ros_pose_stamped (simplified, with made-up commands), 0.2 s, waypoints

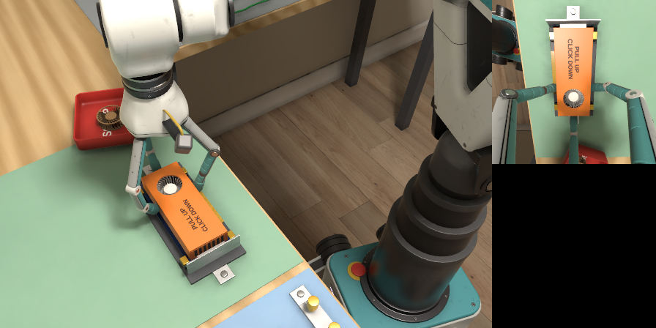R 473 -67 30, 0 1 -100, 97 -22 0, 64, tips 0 -40 199, 34 19 199, -31 17 199. Camera 488 399 630, -18 -61 -77, -96 27 0
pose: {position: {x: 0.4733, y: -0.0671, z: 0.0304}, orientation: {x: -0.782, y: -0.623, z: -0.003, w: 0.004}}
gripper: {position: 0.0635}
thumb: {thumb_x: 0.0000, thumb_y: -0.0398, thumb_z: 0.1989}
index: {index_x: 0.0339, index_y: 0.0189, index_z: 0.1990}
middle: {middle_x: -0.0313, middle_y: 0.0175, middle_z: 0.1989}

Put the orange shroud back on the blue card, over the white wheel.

pose: {position: {x: 0.4732, y: -0.0678, z: 0.0296}, orientation: {x: -0.782, y: -0.623, z: -0.003, w: 0.005}}
gripper: {position: 0.0589}
thumb: {thumb_x: 0.0000, thumb_y: -0.0410, thumb_z: 0.1990}
index: {index_x: 0.0333, index_y: 0.0188, index_z: 0.1991}
middle: {middle_x: -0.0312, middle_y: 0.0174, middle_z: 0.1996}
